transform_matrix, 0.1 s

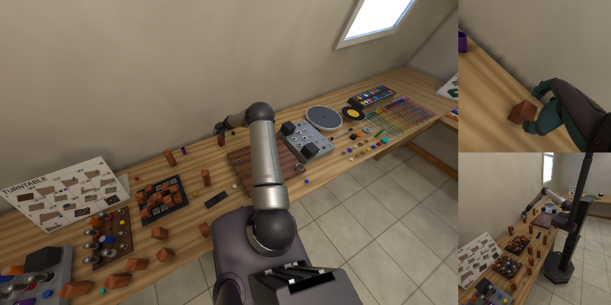R 740 33 106, 0 0 -100, 92 39 0, 58, tips 15 10 124, 24 83 125, 6 83 125, -10 40 66, -21 39 59. Base. Camera 14 137 925, 56 -13 -82, -23 -97 0
matrix: -0.386 0.922 -0.001 0.740 0.922 0.386 0.000 0.033 0.000 0.000 -1.000 0.106; gripper: 0.058; thumb: 0.015 0.010 0.124; index: 0.024 0.083 0.125; middle: 0.006 0.083 0.125; ring: -0.010 0.040 0.066; little: -0.021 0.039 0.059
base: 0.000 0.000 0.000

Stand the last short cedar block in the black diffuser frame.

matrix: -0.386 0.922 0.001 0.740 0.922 0.386 0.001 0.032 0.000 0.001 -1.000 0.083; gripper: 0.049; thumb: 0.015 0.013 0.125; index: 0.024 0.078 0.125; middle: 0.006 0.078 0.125; little: -0.021 0.040 0.059
